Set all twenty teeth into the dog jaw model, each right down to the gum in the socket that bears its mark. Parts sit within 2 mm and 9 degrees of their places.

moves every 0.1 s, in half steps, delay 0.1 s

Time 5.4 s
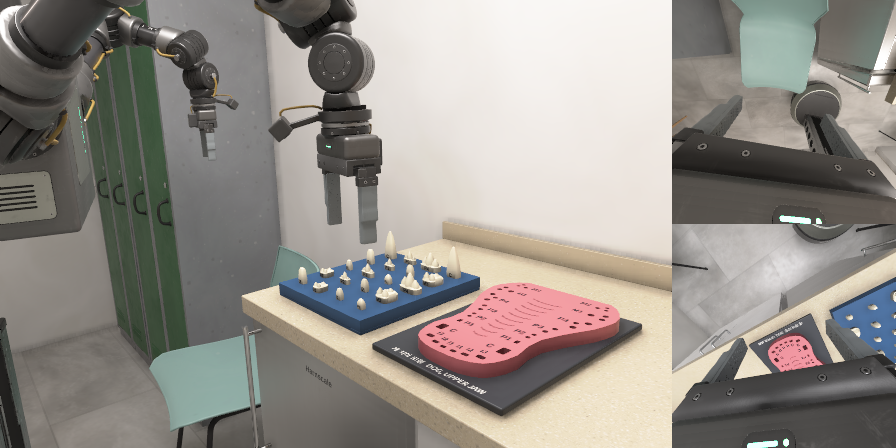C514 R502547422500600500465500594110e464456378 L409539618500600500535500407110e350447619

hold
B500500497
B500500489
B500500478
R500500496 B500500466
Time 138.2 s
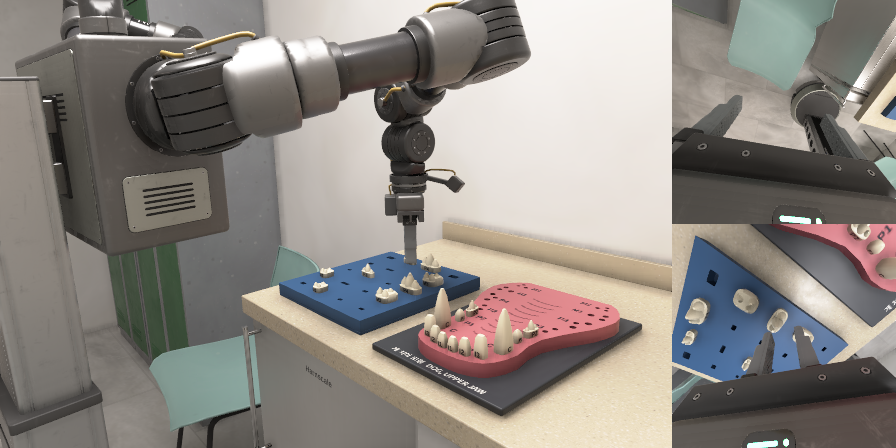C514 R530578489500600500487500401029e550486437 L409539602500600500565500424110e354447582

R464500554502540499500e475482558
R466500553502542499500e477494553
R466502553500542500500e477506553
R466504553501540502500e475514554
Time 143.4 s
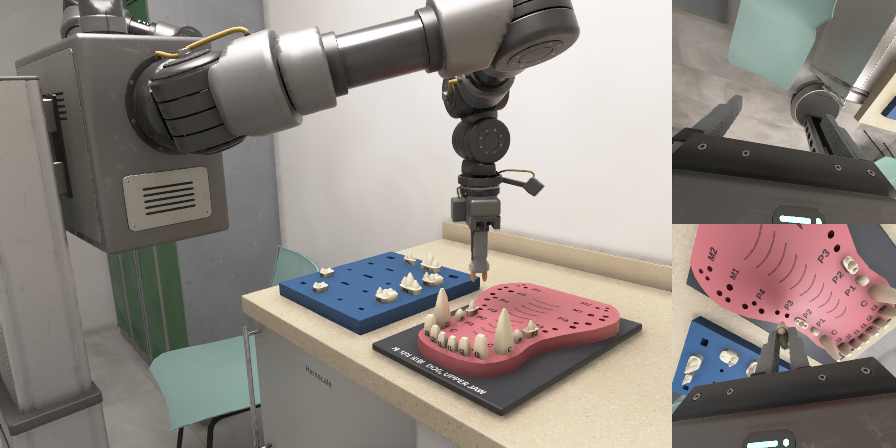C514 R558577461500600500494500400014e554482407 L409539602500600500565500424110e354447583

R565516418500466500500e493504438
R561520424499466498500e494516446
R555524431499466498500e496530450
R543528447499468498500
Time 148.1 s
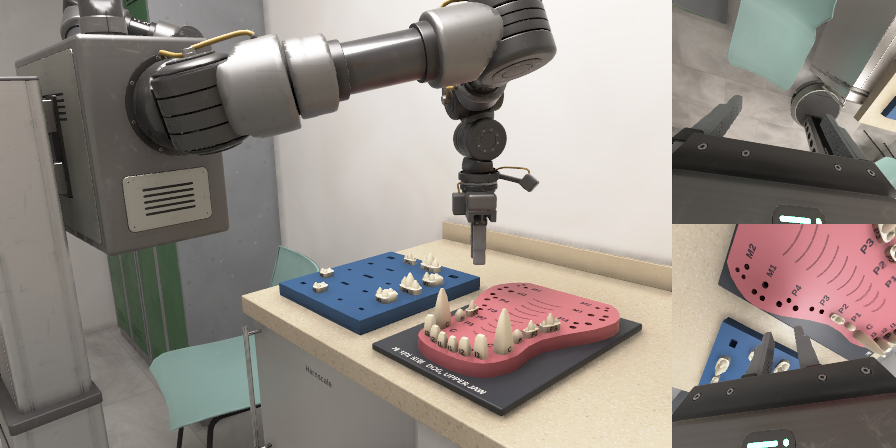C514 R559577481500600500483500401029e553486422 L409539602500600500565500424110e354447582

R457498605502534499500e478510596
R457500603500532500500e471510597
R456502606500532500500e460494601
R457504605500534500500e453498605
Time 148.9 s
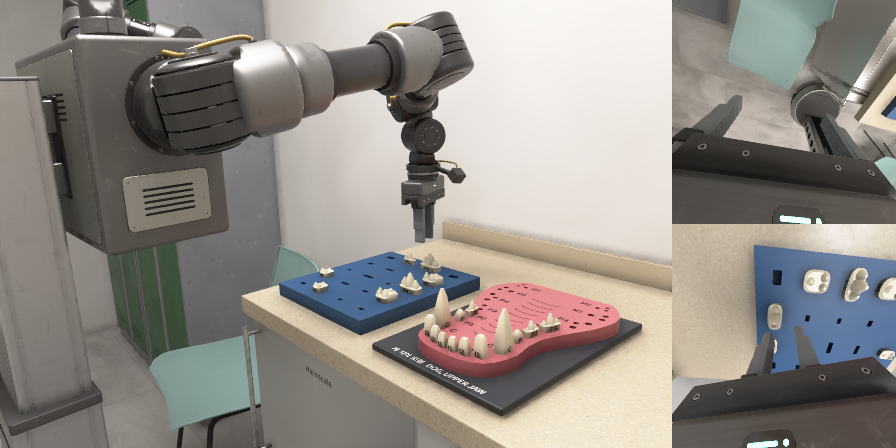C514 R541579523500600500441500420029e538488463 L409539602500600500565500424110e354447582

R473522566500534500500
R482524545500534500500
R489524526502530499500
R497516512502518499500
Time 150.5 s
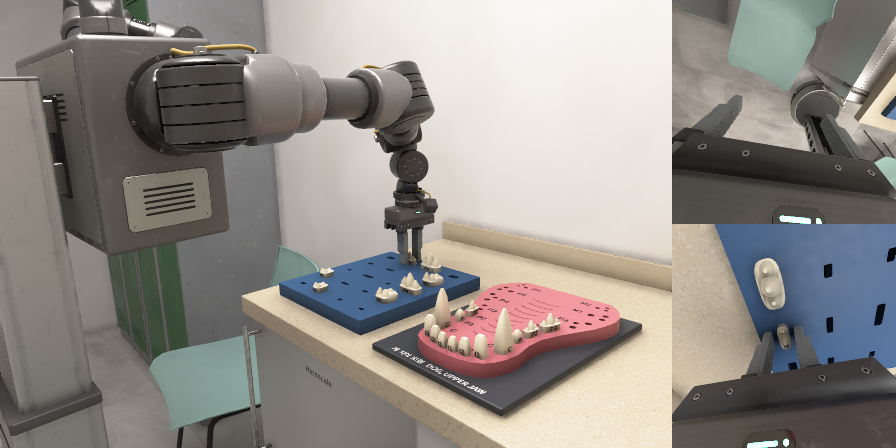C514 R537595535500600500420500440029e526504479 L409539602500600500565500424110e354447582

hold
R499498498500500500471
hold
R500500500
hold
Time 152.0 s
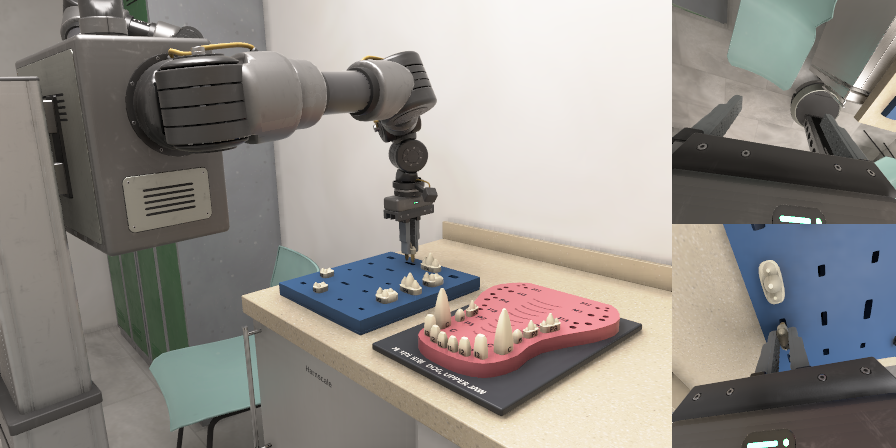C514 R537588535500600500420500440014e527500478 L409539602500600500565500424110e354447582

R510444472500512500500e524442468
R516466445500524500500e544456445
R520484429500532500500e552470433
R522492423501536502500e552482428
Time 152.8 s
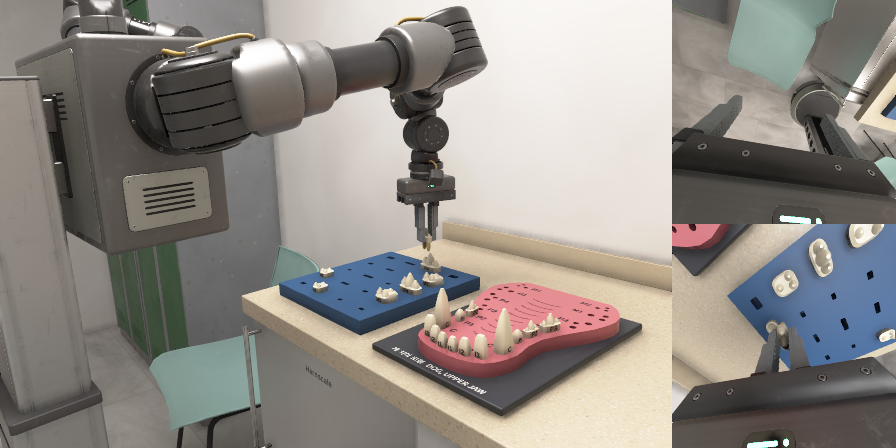C514 R544577511500600500403500476014e543486454 L409539602500600500565500424110e354447583

R522500423500538500500e531490428
R522500423500536500500
R522502423498536501500
R522504423498538501500
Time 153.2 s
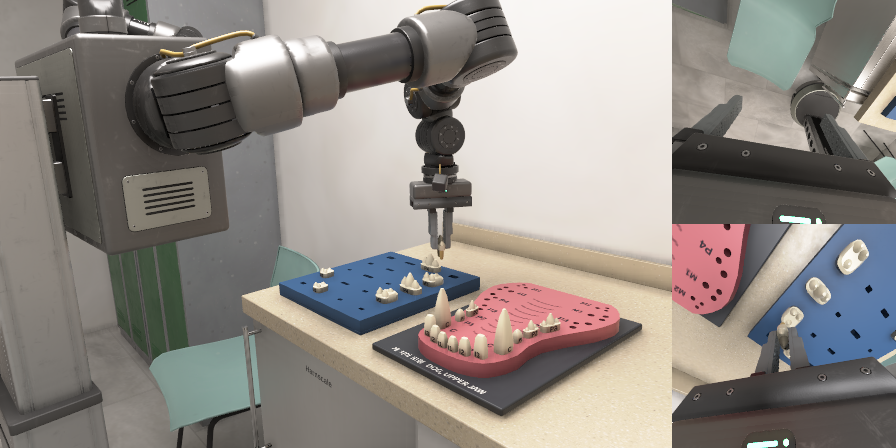C514 R548577498500600501400500499014e548485443 L409539602500600500565500424110e354447582

R520506424500538500500
R520508424500538500500
R521508426500536500500
R521510426500536500500
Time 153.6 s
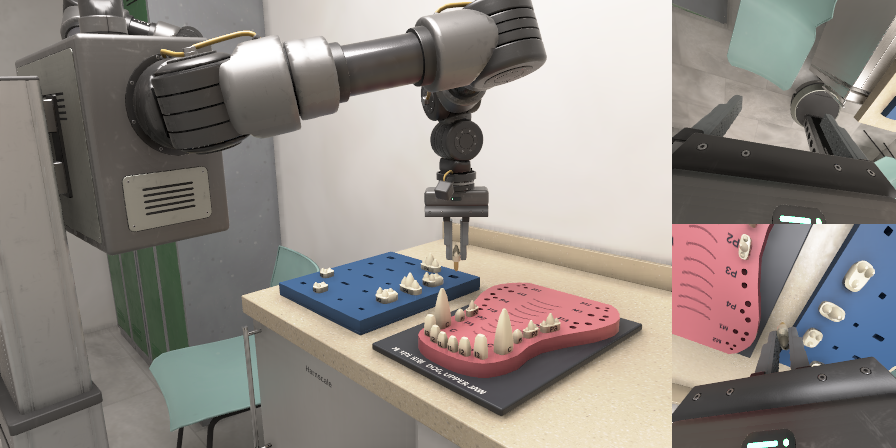C514 R552578483500600500403500525014e553487428 L409539602500600500565500424110e354447582

R521514426500538500500e507508434
R521520431498538501500
R518524440498534501500
R513528453500530500500
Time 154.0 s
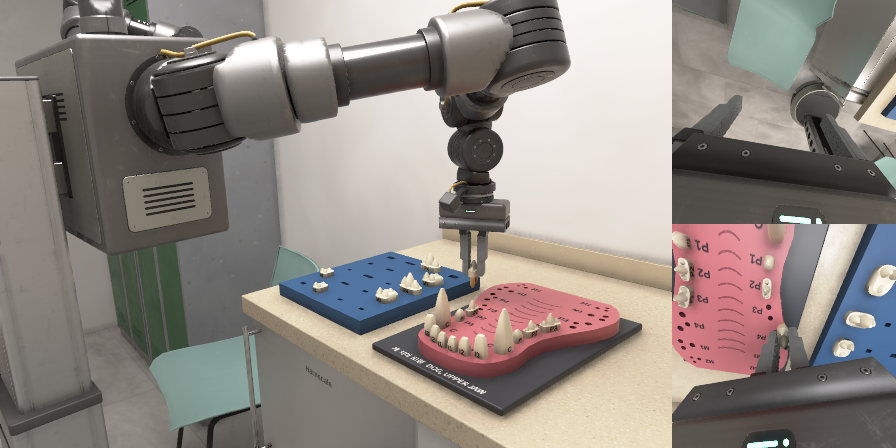C514 R557582467500600500415500552014e555490411 L409539602500600500565500424110e354447582

R509526470500520500500
R505520485500508500500
R502510495
hold
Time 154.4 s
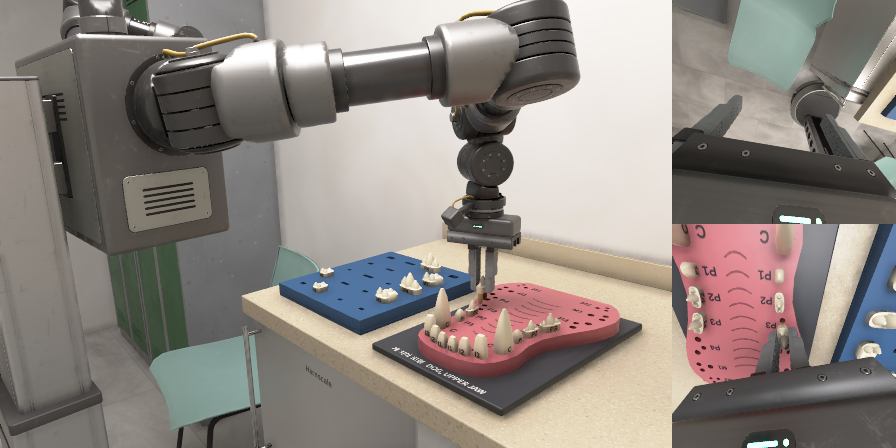C514 R558586463500600500419500559014e555493407 L410539602500600500565500424110e354447582

hold
hold
hold
R500502500
R501506502
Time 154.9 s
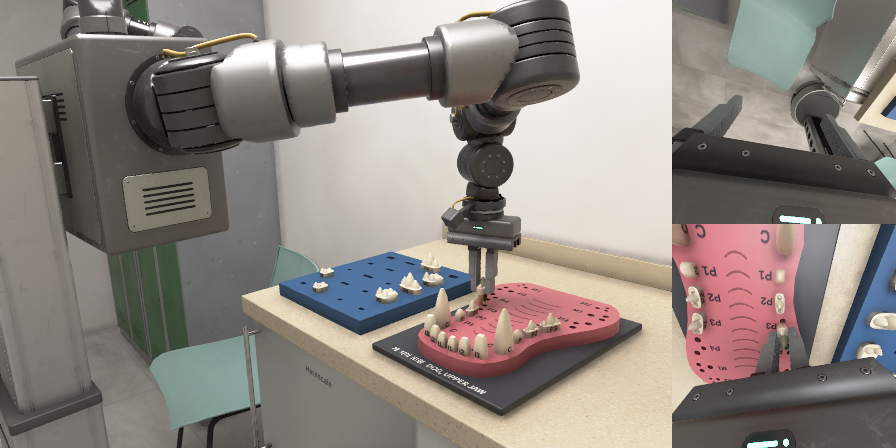C514 R558586463500600500419500559014e555493407 L409539602500600500565500424110e354447582

R499514503
R498520501
R499524498
R502522499
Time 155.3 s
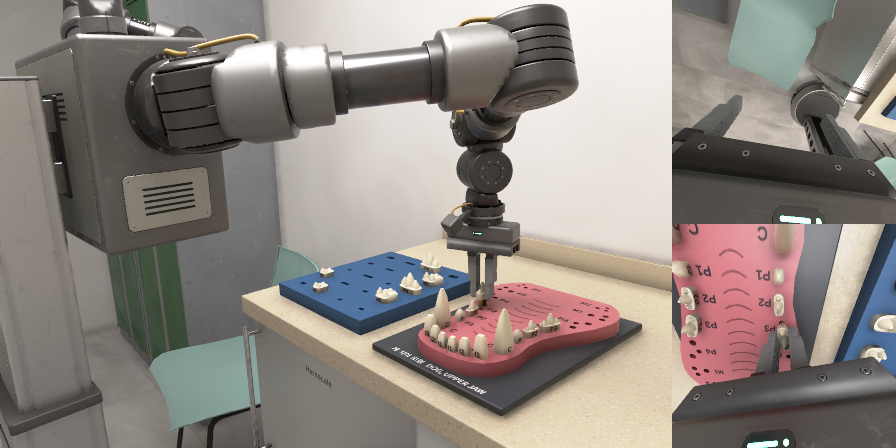C514 R558589463500600500419500559014e555495408 L409539602500600500565500424110e354447582

R500520500
R500518500
hold
hold
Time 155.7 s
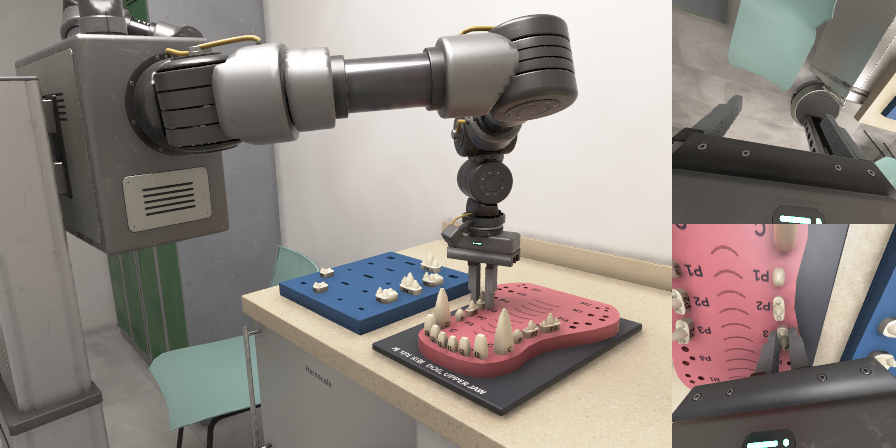C514 R558593463500600500419500559014e555498409 L409539602500600500565500424110e354447582

hold
R500502500500500500510
hold
hold
hold
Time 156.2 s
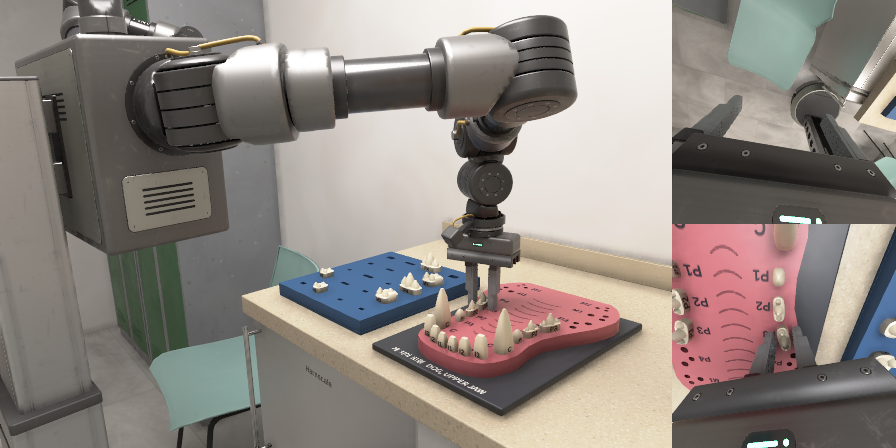C514 R558594463500600500419500559024e555498409 L409539602500600500565500424110e354447582

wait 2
R500488500
R500474500
R500456500e498470494
R498450501500498500500e498468494
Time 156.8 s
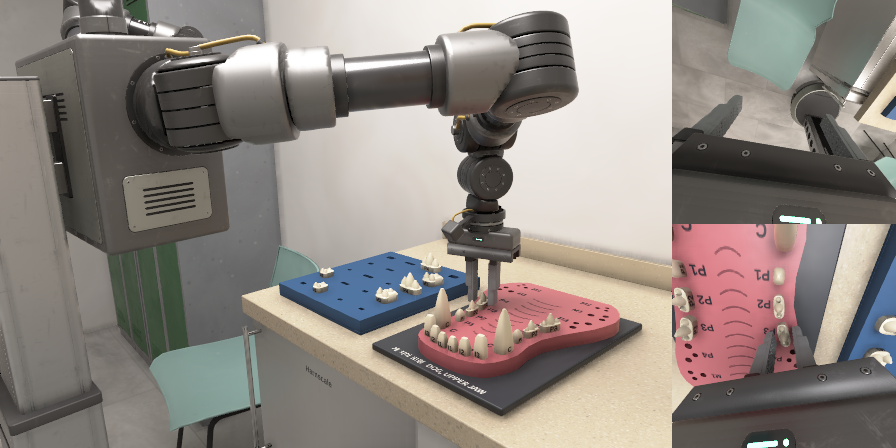C514 R558590463500600500419500559024e555497408 L410539602500600500565500424110e354447582

R488460512500488500500e498472505
R477476523500476500500
R473486529500468500500
R472488531500464500500
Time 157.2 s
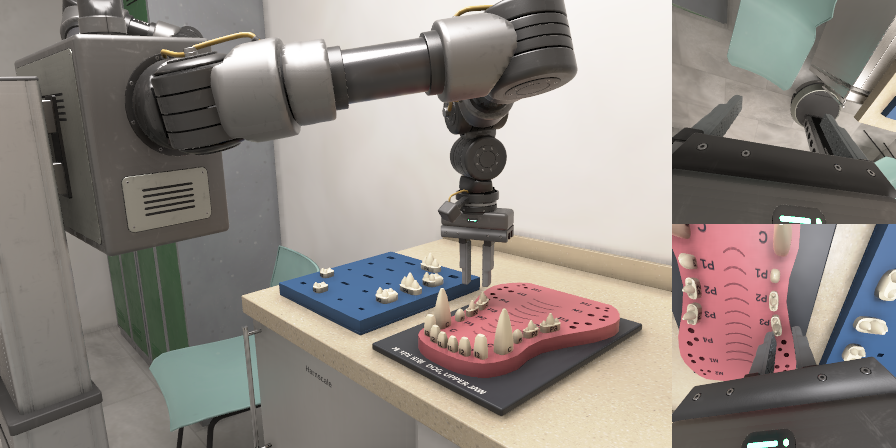C514 R555583466500600500413500550024e555491409 L409539602500600500565500424110e354447582

R471490530500462500500
R469490530500462500516
R471490530500462500500
R471490530500464500500
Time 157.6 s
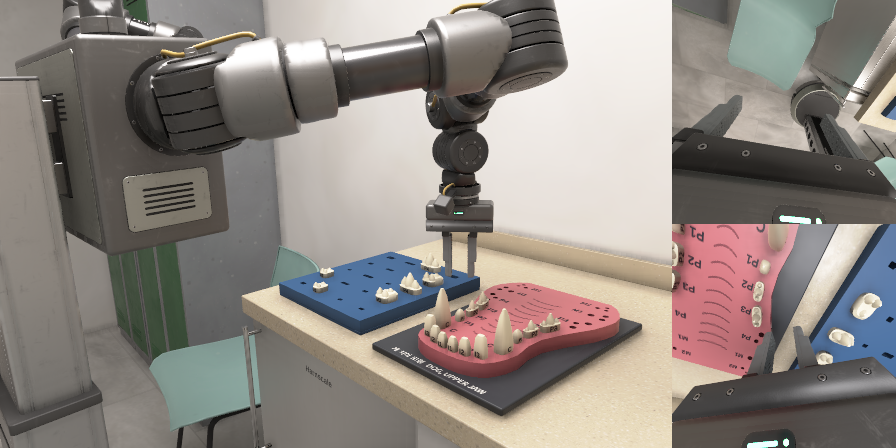C514 R549581472500600500403500526034e555490415 L409539602500600500565500424110e354447582

R471492530500464500500
R470492532500462500500e494486537
R470492532500462500500e493482535
R469494530500462500500
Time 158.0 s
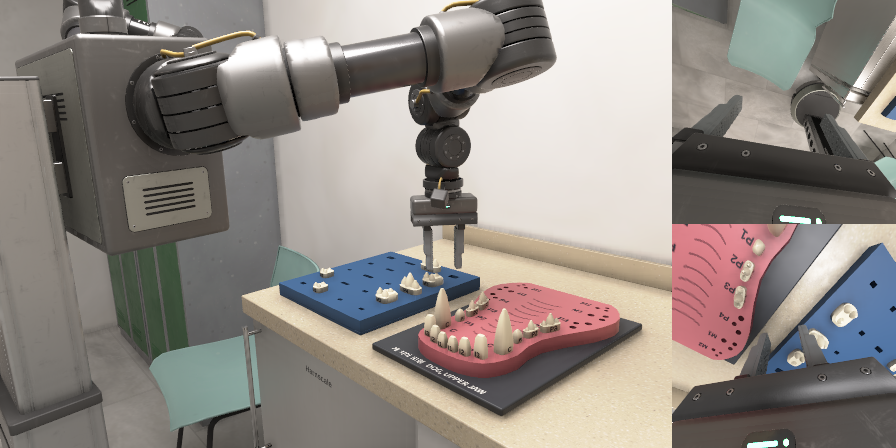C514 R544579478500600500400500499040e554488422 L410539602500600500565500424110e354447582

R469496530500464500500
R470498532500462500500
R471500530501462502500
R471504530501462502500
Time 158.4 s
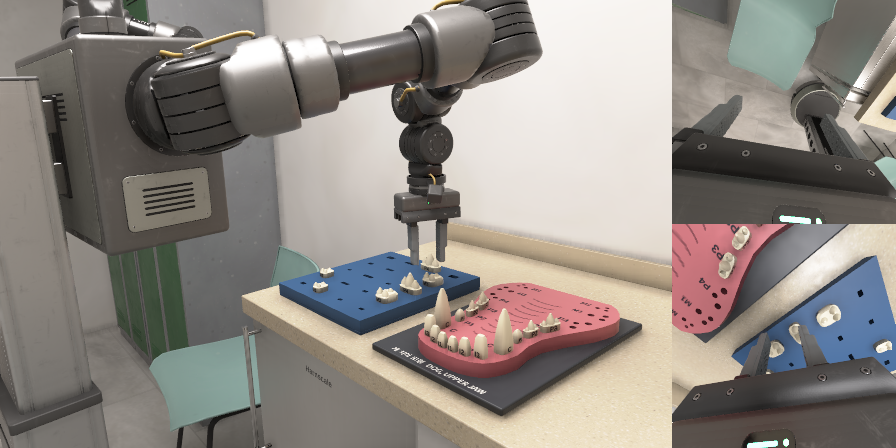C514 R538579484501600500404501473040e552486430 L409539602500600500565500424110e354447582

R471510530500464500500
R472516527500464500500
R480522519500466500500
R488526512500468500500
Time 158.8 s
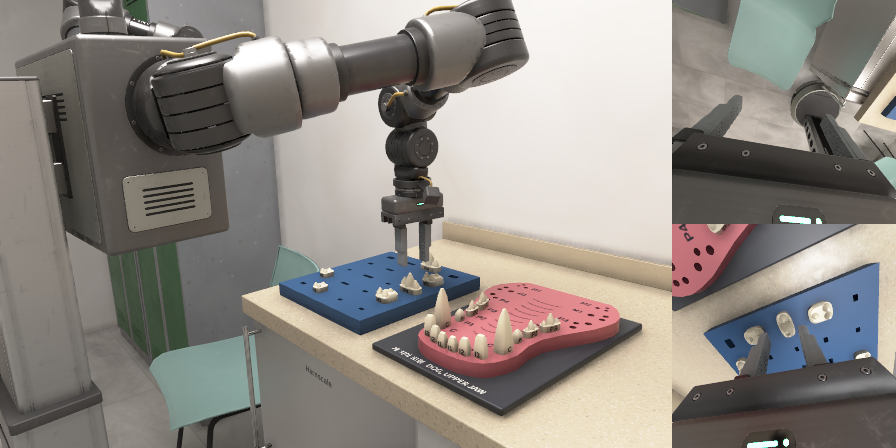C514 R532581490500600500413500450040e550487437 L409539602500600500565500424110e354447582

R496518506500480500500
R498508501
hold
hold
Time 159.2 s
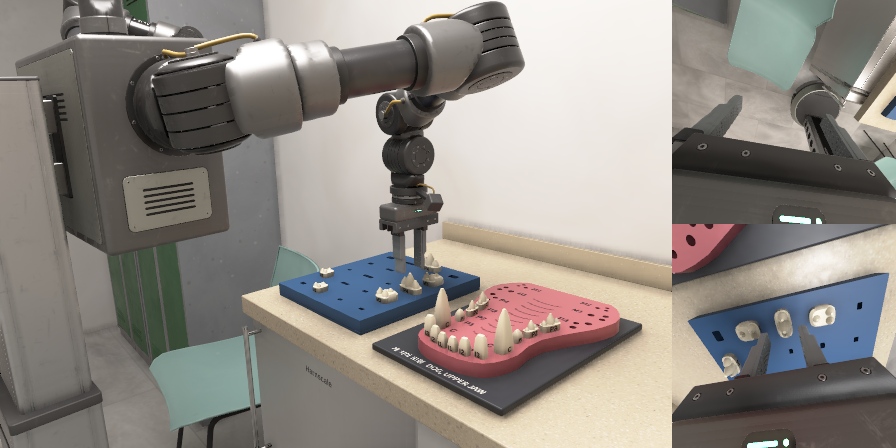C514 R531584491500600500420500440040e550489440 L410539602500600500565500424110e354447582

hold
R500520500
R503540501e498522512
R502550499
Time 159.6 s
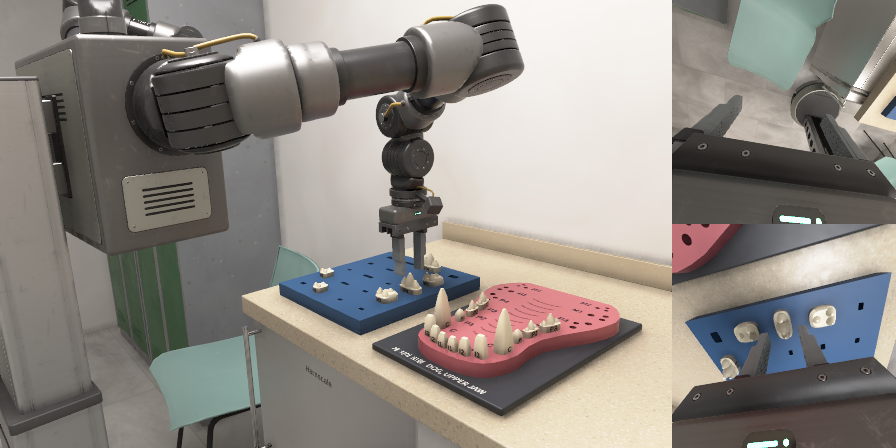C514 R531587491500600500420500440040e550490440 L409539602500600500565500424110e354447582

R502546499
R499534498
R500520500
hold
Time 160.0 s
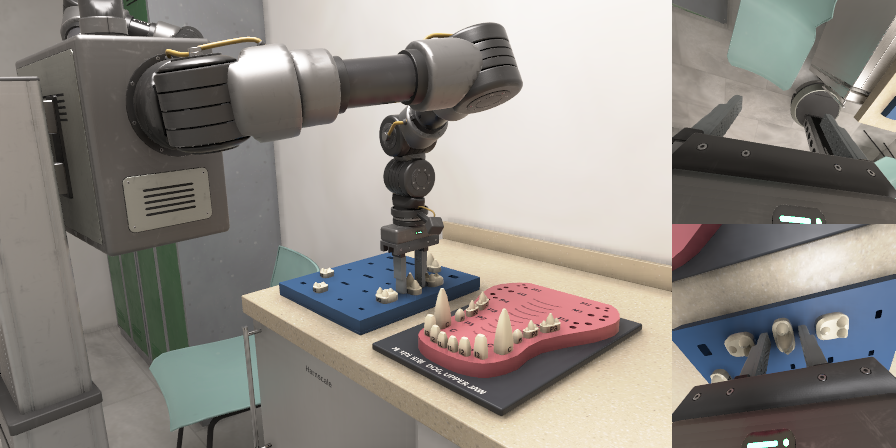C514 R531595491500600500420500440040e550495441 L409539602500600500565500424110e354447582

hold
hold
R500500500500500500460
hold
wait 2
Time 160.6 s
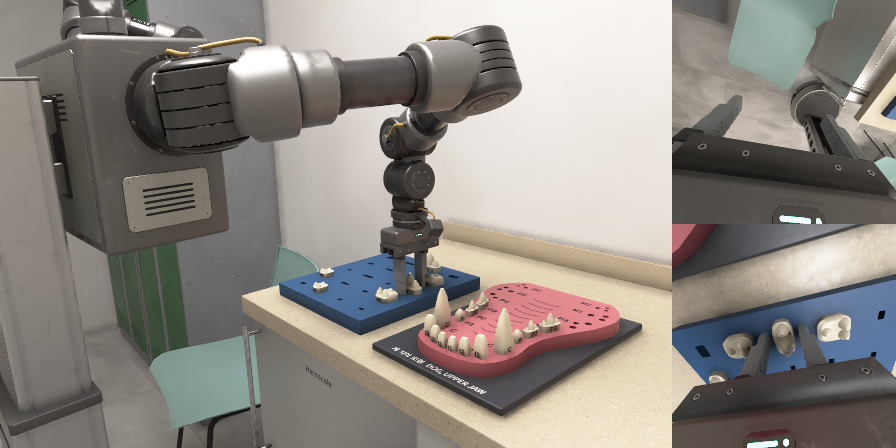C514 R531596491500600500420500440034e550496442 L409539602500600500565500424110e354447582

hold
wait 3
R500490500
R500478500
R500464500
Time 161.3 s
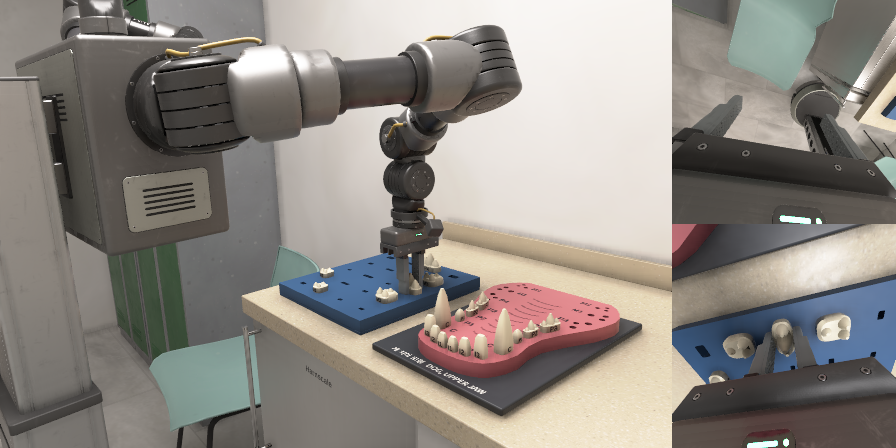C514 R531595491500600500420500440025e550496442 L409539602500600500565500424110e354447582

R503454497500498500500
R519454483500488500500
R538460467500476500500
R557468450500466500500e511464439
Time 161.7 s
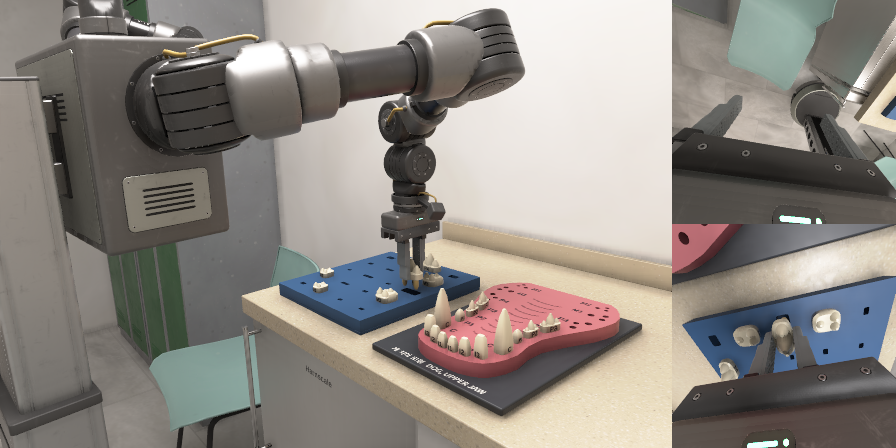C514 R533586489500600500423500436025e551489436 L409539602500600500565500424110e354447582

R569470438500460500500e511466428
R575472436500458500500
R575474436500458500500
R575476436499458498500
